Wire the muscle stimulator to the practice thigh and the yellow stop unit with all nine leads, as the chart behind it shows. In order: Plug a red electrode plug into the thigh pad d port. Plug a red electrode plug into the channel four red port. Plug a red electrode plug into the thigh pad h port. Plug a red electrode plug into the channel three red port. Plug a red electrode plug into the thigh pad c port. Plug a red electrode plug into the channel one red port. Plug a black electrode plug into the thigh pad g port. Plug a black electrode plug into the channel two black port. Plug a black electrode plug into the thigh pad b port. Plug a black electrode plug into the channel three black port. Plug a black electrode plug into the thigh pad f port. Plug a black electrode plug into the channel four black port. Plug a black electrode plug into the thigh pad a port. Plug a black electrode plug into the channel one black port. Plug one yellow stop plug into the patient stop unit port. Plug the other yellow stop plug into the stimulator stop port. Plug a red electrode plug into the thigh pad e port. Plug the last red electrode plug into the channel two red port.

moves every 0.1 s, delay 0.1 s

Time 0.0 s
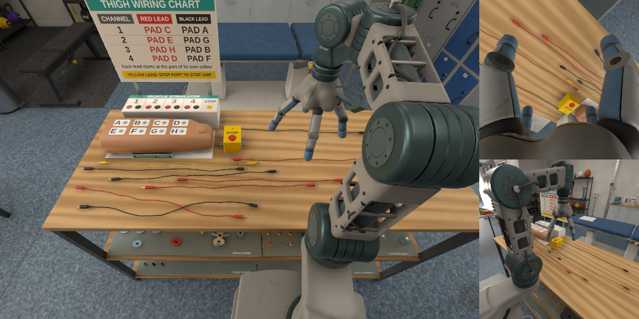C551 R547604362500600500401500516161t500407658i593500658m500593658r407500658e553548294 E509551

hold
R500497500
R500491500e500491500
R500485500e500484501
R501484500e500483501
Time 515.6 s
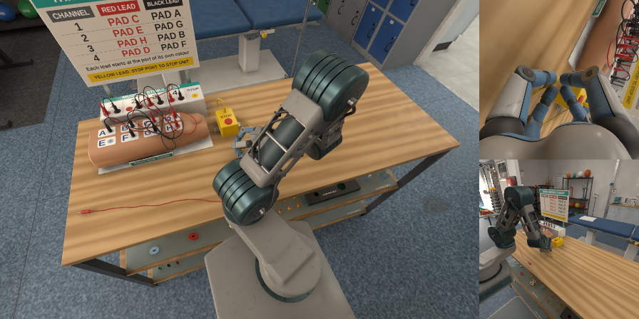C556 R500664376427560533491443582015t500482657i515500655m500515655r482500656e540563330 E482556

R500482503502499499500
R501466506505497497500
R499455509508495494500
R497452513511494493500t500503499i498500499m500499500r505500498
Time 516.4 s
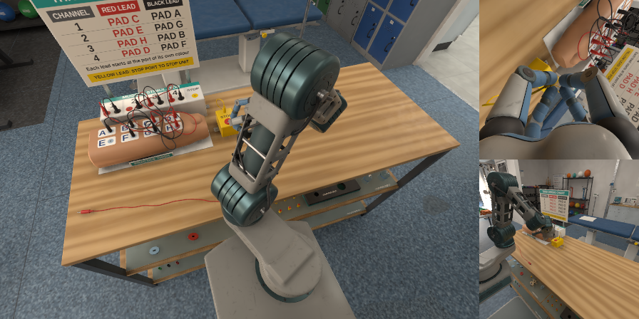C556 R497636386434565538467430563011t500483656i512500653m500513654r483500656e519550319 E482556

R488483519513491489500t500503499i500500501m500500501r506500498
R487485518512490489500t500502499i502500501m500502501r504500499
R486487518512490489500
R486489518512491489500
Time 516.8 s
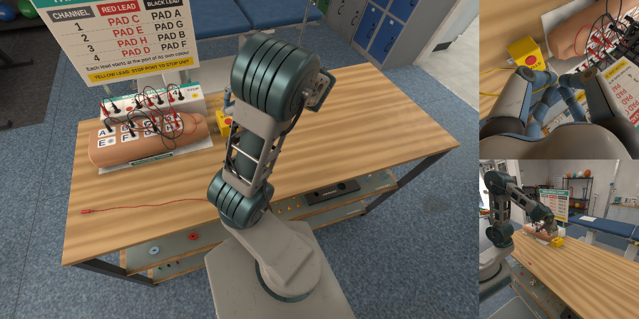C556 R492630393439568540449427546012t500482656i512500654m500513655r483500656e513549317 E482556

R486490517511491488500t500504499i499500500m500499500r506500498
R486491516511490488500t500505498i497500499m500498499r507500497
R486492512511490488500i496500498m500496498r508500496
R487493507511490488500t500506497i495500498m500495498r510500495
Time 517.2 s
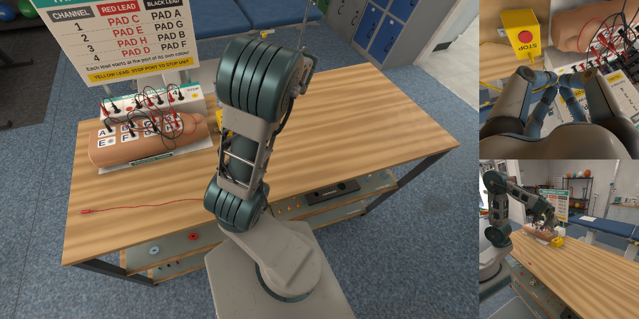C556 R486626400445572543431432525011t500483656i512500654m500513654r483500657e508549315 E482556

R487494503510490488500t500507497i495500498m500495498r511500495
R489495501510490488500
R489495500510490488500m500496498
R489496500509490487500
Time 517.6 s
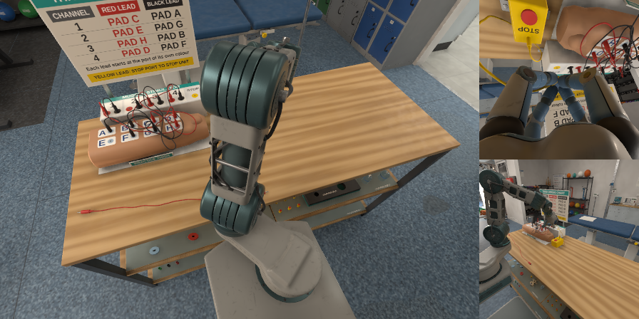C556 R481624402451574546417444503009t500484656i510500654m500511654r484500656e503548311 E482556

R489496505509490487500
R488497511509489487500i497500498m500497498r509500495
R488497514508489487500t500507497i496500498m500495498r511500495
R487497514508489487500
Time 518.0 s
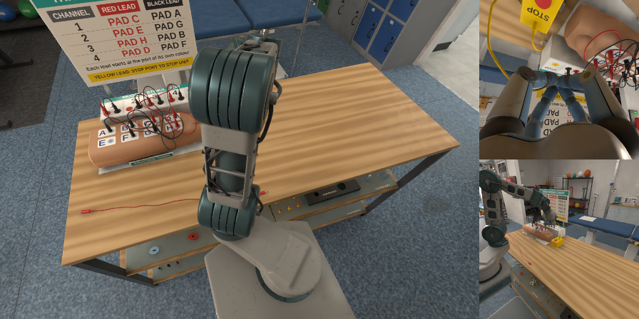C556 R476623405458577548409461482009t500484656i510500654m500511654r484500656e499548308 E482556

R487497514508489487500
R487498514508489487500
R487499515507489487500e490504506
R487499514507489487500
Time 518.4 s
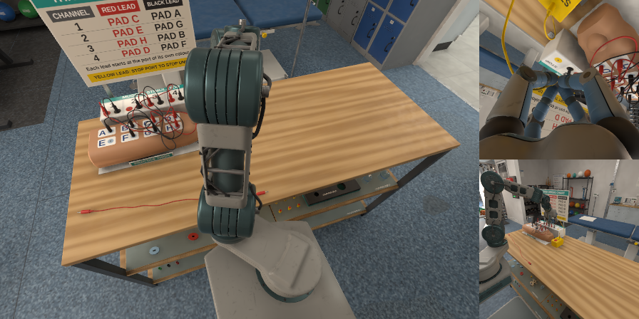C556 R470622412466579551409485461008t500484656i510500654m500511654r484500656e496549311 E482556

R487499514507489487500
R489500514507489487500
R488501514506489486500
R488501513506489486500
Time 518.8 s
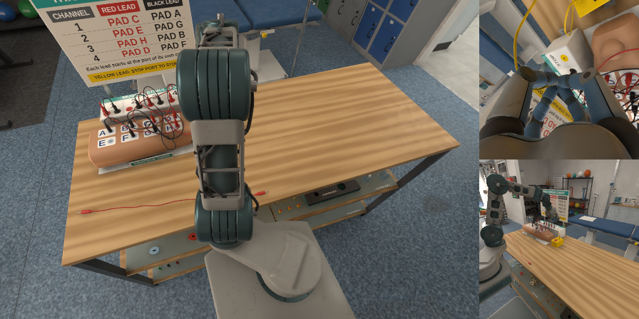C556 R465622418473580553416507446008t500484656i510500654m500511654r484500656e492551315 E482556

R488502513506488486500
R489503513506488487500
R489506512505488487500
R489509511505488486500
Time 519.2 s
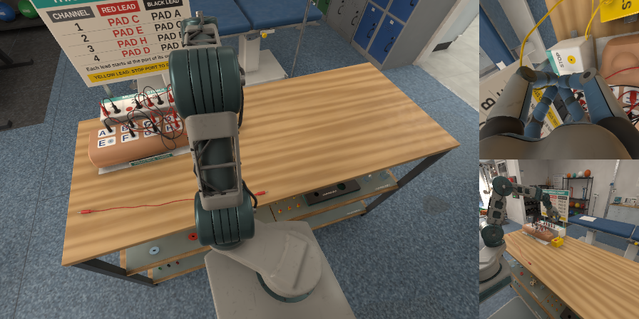C556 R460623423478581554429525434008t500484656i510500654m500511654r484500656e489552319 E482556

R491515510504489486500
R494520507503490488500
R497521504502492491500
R499519501501494493500
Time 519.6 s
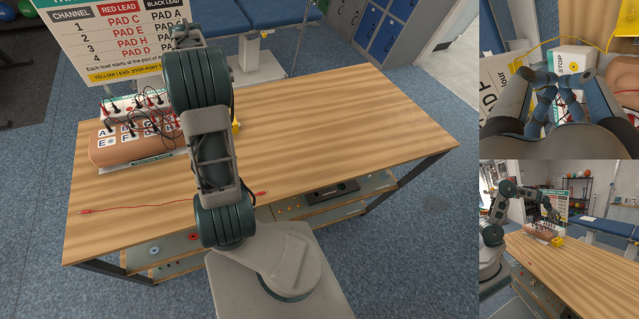C556 R458630427485582555447540425008t500484656i510500654m500511654r484500656e485556323 E482556

R500511500t500506498i497500499m500497499r509500496
Rt500503499i501500501m500501500r505500498
Ri502500501m500502500r504500498
Ri501500501m500501500r505500498
